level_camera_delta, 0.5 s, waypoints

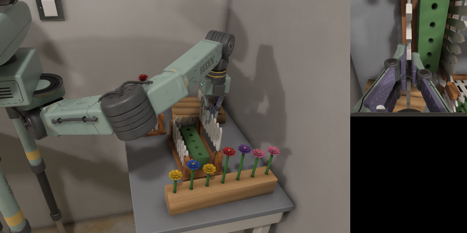R 134 489 748, 0 100 0, -97 0 -24, 5. Camera 662, 2 55 83, 100 -3 0

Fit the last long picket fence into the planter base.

R500564500500500500495
